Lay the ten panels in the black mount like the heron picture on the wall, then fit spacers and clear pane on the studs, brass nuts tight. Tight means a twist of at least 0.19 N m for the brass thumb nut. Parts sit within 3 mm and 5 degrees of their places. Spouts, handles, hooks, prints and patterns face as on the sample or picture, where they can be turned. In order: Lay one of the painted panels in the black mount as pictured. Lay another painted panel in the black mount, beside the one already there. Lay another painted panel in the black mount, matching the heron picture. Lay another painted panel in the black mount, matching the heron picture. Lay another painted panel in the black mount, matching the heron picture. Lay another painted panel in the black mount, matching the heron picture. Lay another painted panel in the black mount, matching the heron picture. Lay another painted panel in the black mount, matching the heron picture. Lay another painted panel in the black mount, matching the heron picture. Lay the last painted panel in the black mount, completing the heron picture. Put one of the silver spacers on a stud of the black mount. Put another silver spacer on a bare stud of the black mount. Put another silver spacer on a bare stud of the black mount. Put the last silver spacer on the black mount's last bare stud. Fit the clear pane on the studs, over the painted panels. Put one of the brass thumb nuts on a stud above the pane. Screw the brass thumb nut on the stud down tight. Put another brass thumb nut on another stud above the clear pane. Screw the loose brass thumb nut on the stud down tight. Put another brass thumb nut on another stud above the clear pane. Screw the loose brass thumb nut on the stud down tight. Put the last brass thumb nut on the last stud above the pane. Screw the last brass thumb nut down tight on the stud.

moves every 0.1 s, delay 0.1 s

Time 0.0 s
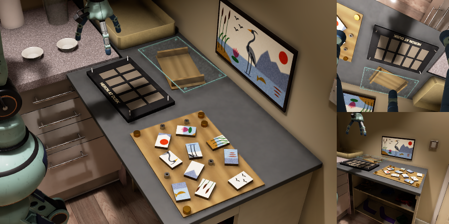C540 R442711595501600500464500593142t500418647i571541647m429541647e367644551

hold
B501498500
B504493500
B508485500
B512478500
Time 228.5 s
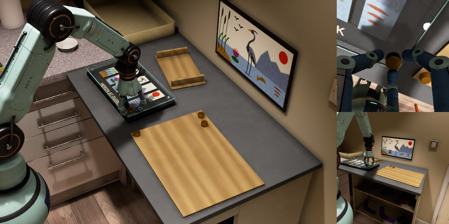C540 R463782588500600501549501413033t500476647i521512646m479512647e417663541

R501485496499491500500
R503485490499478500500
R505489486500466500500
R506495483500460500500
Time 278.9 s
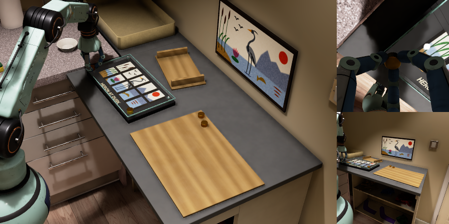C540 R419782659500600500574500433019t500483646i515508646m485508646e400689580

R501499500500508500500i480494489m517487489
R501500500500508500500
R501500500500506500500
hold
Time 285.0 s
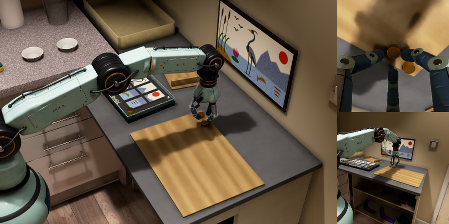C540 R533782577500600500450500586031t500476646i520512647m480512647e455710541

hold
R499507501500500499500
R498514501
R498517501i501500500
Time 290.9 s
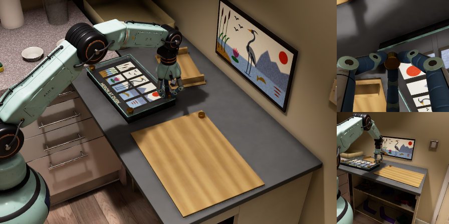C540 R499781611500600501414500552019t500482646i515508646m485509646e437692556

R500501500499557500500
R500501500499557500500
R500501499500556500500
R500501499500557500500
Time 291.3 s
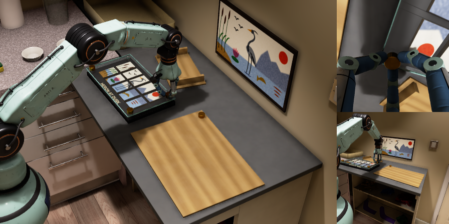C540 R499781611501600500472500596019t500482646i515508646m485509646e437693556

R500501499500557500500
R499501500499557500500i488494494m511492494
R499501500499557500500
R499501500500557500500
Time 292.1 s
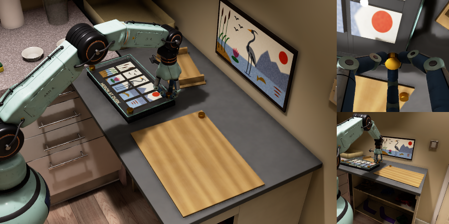C540 R499781611500600500600500503019t500482646i515509646m485509646e437693556

R499501500499557500500
R499501500499557500500
R499502500500557500500
R499501500500556500500
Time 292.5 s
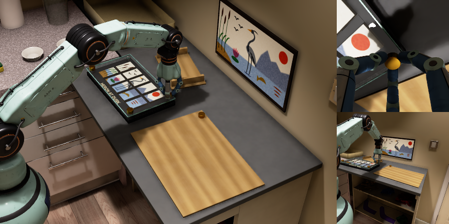C540 R499781611500600500568500426019t500482646i515509646m485509646e437693556

R499501500500557500500
R499502501500557500500
R499501500500557500500
R499501500500556500500
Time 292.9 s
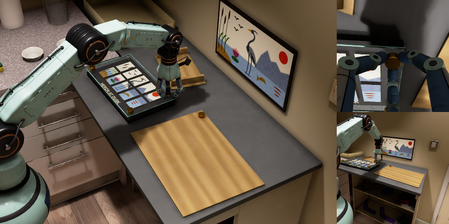C540 R499781611500600500499500400019t500482646i515509646m485509646e437693556

R500501501499552500500
R500501501500534500500
R500501501500512500500
hold
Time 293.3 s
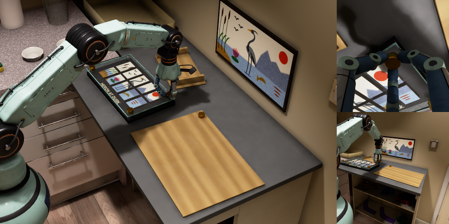C540 R499781611500600500441500419019t500482646i515509646m485508646e437693556

hold
R500500500500500500500
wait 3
R500501501500496500500t500507497i489494495m509493495
R500502501500490500500t500503499i495497498m504497498
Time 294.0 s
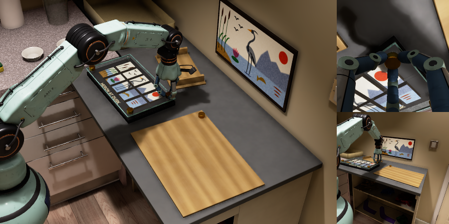C540 R499781611500600500442500419019t500482646i515509646m485508646e437693556

R500502500500481500500t500499500i501500500m500501500
R500501500500470500500t500497500i503501500m498502500
R500501501501458501500
R500501500501449501500
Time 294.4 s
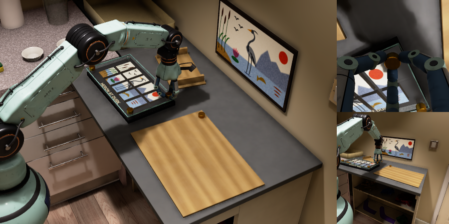C540 R499781611500600500466500406023t500480646i516510647m483509646e437693556

R500500500500444500500t500501500
R500500500500444500500t500501500i502501500m498501500
R500500500501444500500t500499500
R500500500501444500500
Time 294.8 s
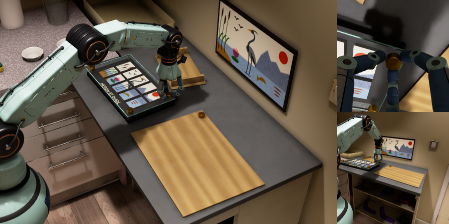C540 R499782611500600500554500416026t500480646i518511647m482510646e437693556

R500500500500444500500
R500500500500444500500t500499501
R500500500500443501500
R500500500500443501500
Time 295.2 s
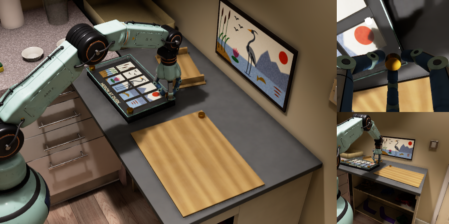C540 R499782611500600500597500474029t500478646i519512647m481511646e437693556

R500500500500444500500
R500500500501443500500
R500500500501444501500
R500500500500443500500
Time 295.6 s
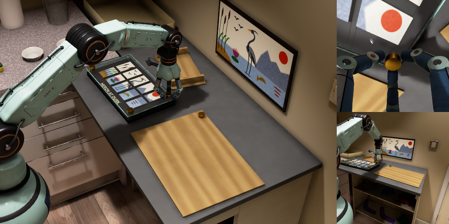C540 R499782611500600500577500564029t500477647i520512647m481511646e437693556

R500500500500443500500
R500500500500444500500
R500500500500443500500
R500500500500443500500
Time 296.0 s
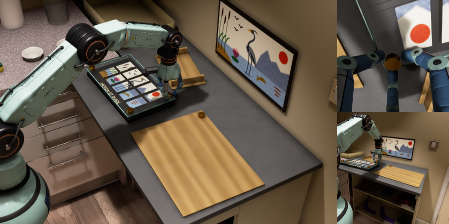C540 R499782611500600500503500600029t500477647i520512647m481511646e437693556

R500500500500443500500
R500500500500444501500
R500500500500444501500
R500500500501444500500
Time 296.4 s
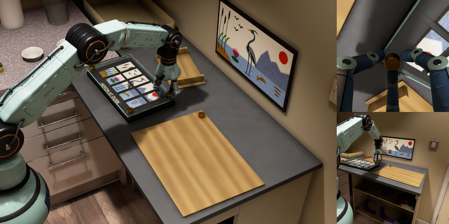C540 R499782611500600500434500575029t500477647i520512647m481511646e437693556

R500500500501444500500
R500500500500443500500
R500500500500443500500
R500500500501448500500
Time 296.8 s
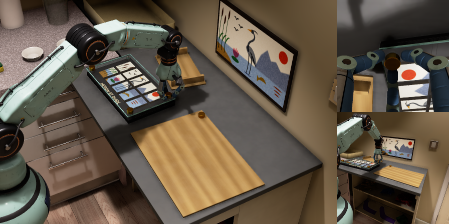C540 R499782611500600500400500499029t500477647i520512647m481511646e437693556

R500500500500468500500
R500500500500488500500
hold
hold
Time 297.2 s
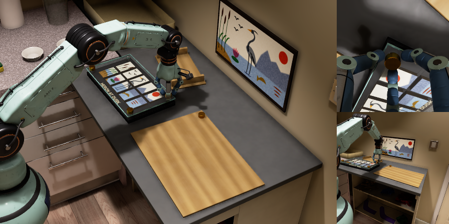C540 R499782611500600500413500451029t500477647i520512647m481511646e437693556

R500500500500505500500t500506500i496497500m504498500
R500499500500510500500
R500499500500519500500t500506500i495497500m504498500
R500500500500529500500t500500499i495497500m504498500
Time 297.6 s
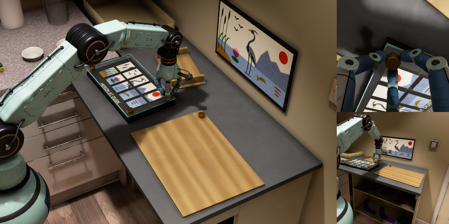C540 R499782611500600500410500457023t500481647i517510647m483510646e437693556

R500500500500541500500t500504498i496498498m502499499
R500500500499551500500t500508497i492496496m506496497
R500500500499556500500t500512495i488494493m510493494
R500500500500557500500t500512495i487493493m512492493
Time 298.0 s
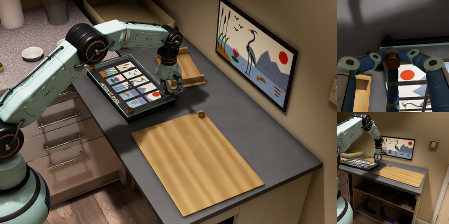C540 R499782611500600500403500525020t500482647i516509647m484509647e437693556

R499500500500556500500
R499500500499557500500
R499500500499557500500
R500500500500557500500
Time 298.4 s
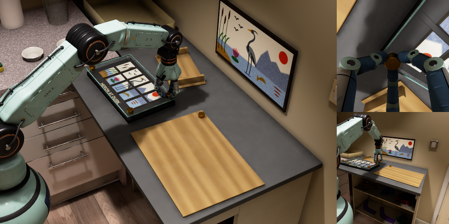C540 R499782611500600500446500584019t500482647i515509646m485509646e437693556

R500500500500556500500
R499500500499557500500
R499500500499557500500
R500500500500557499500
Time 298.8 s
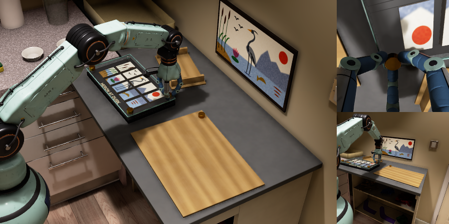C540 R499782611500600500538500592019t500483647i515509646m484509646e437693556

R500500500500557499500
R499500500500557500500
R500500500500557500500
R500500500500556500500
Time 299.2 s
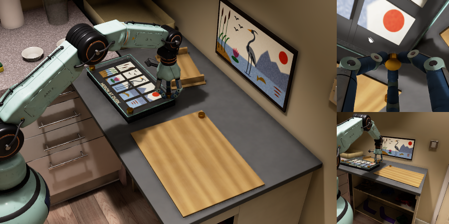C540 R499782611500600500591500541019t500483647i515509646m484509646e437693556

R500500500500556500500
R500500500500557500500
R500500500499557500500
R500500500499556500500
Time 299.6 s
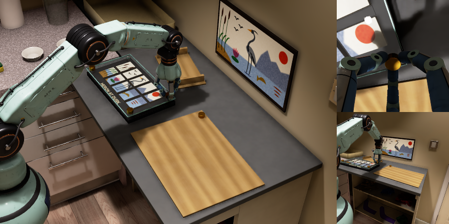C540 R499782611500600500591500459019t500483647i515509646m485509646e437693556

R499500500500557500500
R499500500500556499500
R500500500499557500500
R500500500499557500500
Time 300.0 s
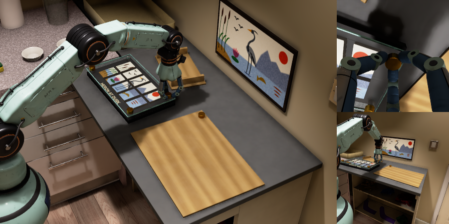C540 R499782611500600500530500405019t500483647i516509647m485509646e437693556

R500500500500557500500
R499500500500553499500
R499500500499533500500
hold
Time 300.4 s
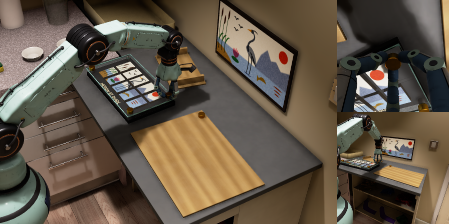C540 R499782611500600501449500414019t500483647i516509647m485509646e437693556

R500500500500502500500
hold
hold
R500500500500496500500t500508497i490495496m508494496
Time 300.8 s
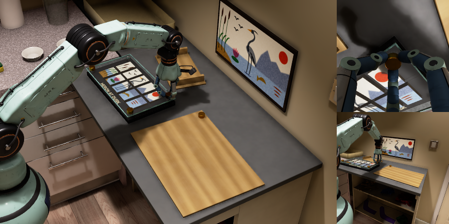C540 R499782611500600500440500420019t500483647i516509647m485509646e437693556

R499500500500490500500t500503499i497498499m503498499
R499500500500481500500t500499500i501500500m499501500
R500500500500471500500t500497500i503501500m498502500
R500500500500458501500t500496500i504501500m497502500
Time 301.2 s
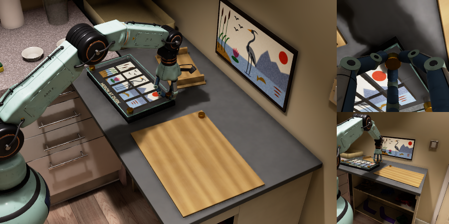C540 R499782611500600500453500412021t500482647i516510647m484509646e437693556

R500500500500448501500
R500500500500444500500m499501500
R500500500501444500500
R500500500501444500500
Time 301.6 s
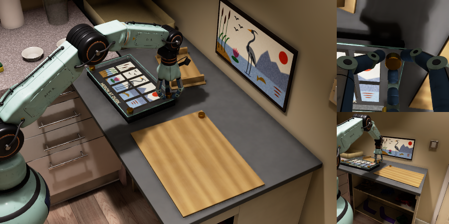C540 R499782611500600500534500406028t500478647i520511647m481511646e437693556

R500500500500443500500
R500500500500443500500
R500500500500444501500m499500500
R500500500500444501500
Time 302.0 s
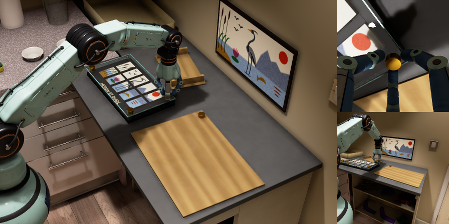C540 R499782611500600500593500464028t500478647i520511647m482511646e437693556

R500500500500444500500
R500500500501444500500t500500499
R500500500501443501500i500501499
R500500500500443500500
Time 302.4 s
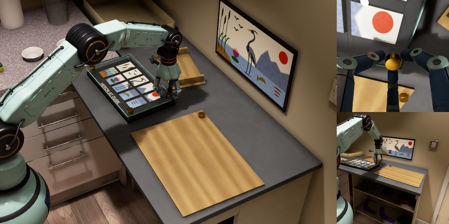C540 R499782611500600500593500536029t500478647i520511647m481511646e437693556

R500500500500443500500
R500499500500443500500
R500500500500444500500
R500500500500444500500
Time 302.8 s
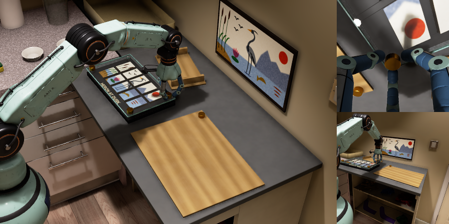C540 R499782611501600500523500597029t500478646i520512646m481511646e437693556

R500500500500444501500
R500500500500443501500
R500500500501443500500
R500500500501444500500
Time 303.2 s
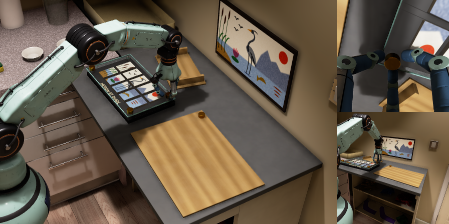C540 R499782611500600500442500582029t500478646i520512646m481511646e437693556

R500499500500444500500
R500500500500443500500
R500500500500443500500
R500500500500443500500
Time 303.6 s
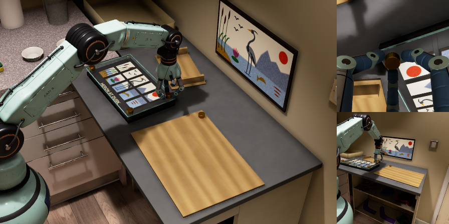C540 R499782611500600500402500521029t500478646i520512646m481511646e437693556

R500500500501447500500
R500500500501467500500
R500500500500489500500
R500500500
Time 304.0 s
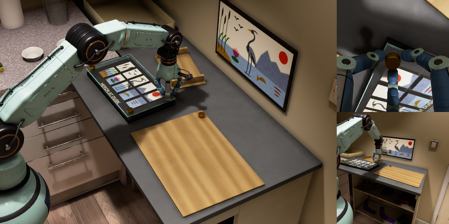C540 R499782611500600501412500452029t500478646i520512646m481511646e437693556

hold
Rt500504500i497498500m504498500
R500499500500504500500
R500499500500509500500t500504500m504498500
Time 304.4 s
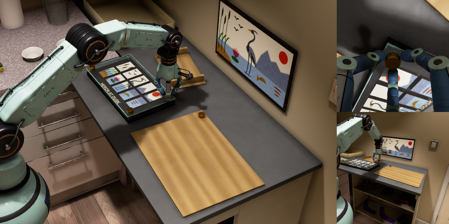C540 R499782611500600500412500452026t500480646i519511646m482510646e437693556

R500500500500519500500t500499500i497498500m504498500
R500500500500529500500i497498501m500499500
R500500500500542500500t500503499i499499499m502498499
R500500500500552500500t500507498i494497497m507495496
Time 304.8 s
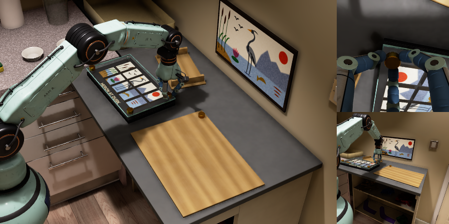C540 R499781611500600501400500495023t500480647i517509647m484510647e437693556

R500500500499555500500t500510496i490495494m511493494
R500500500499556500500t500510496i488495494m512492493
R500500500500557500500i489495495
R500500499500558500500
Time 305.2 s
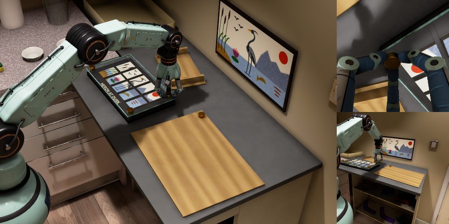C540 R499782611500600500422500563020t500482646i516508646m486509646e437693556

R500500500499557500500i490495495
R499500500499556500500
R499500500500556500500
R499500500500556500500
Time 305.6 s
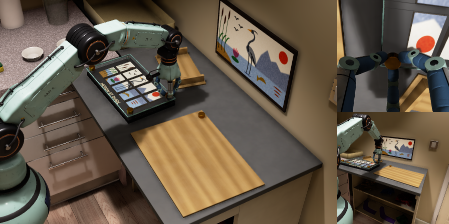C540 R499782611500600500496500600019t500482646i515509646m485509646e437693556

R499500500500557500500
R499500500499557500500
R499500500499556500500
R499500500500556500500
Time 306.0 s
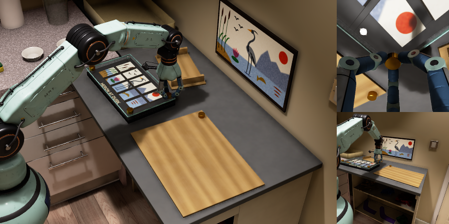C540 R499782611500600499573500568019t500482646i515509646m485509646e437693556

R499500500500557500500
R499500500500557500500
R499500500500556499500
R499500500499557500500
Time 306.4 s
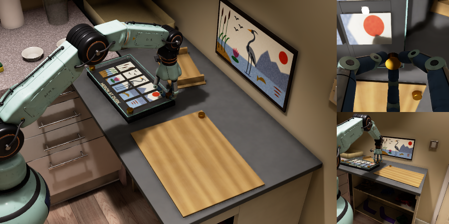C540 R499782611500600500600500490019t500482646i516509646m486510646e437693556

R500500500499557500500
R500500500500556500500
R500500500500557499500
R500500500500557500500
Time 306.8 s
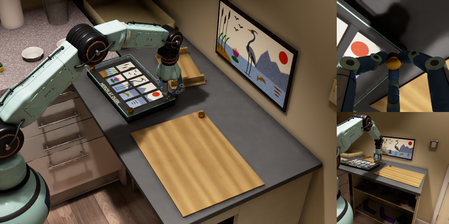C540 R499782611500600500550500413019t500482646i516509646m486510646e437693556

R500500500500557500500
R500500500499557500500
R500500500499557500500
R500500500499553500500
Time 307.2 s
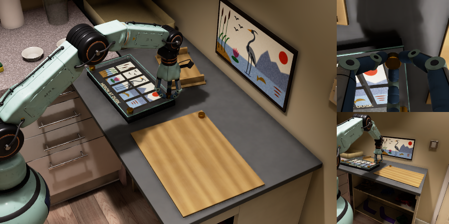C540 R499782611499600500477500403019t500482646i516509646m486510646e437693556

R500500500500532499500
R500500500500512499500
R500500500500502500500t500507496i491497496m510493495
R500500500t500506497i493498497m508494496
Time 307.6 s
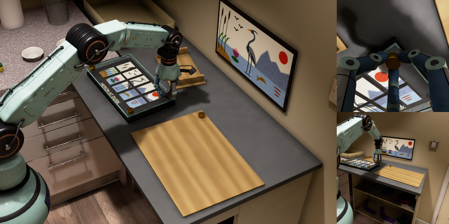C540 R499782611500600500441500420020t500482646i516509646m486510646e437693556

R500500500500499500500t500505498i495498498m506496497
R500500500500496500500t500502499i498499499m502499499
R500500500500491500500t500499500i501500500m499500500
R500500500500481500500t500497500i503501500m498501500
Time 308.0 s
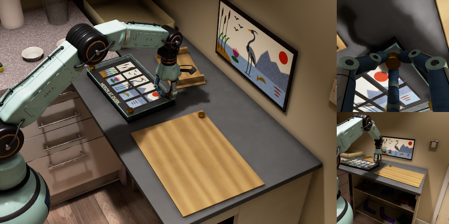C540 R499782611500600500446500416022t500481646i516510646m484510646e437693556

R500500500500471500500
R500500500500459500500
R500500500500449500500i499500500
R500500500500444501500i499500500m499501500
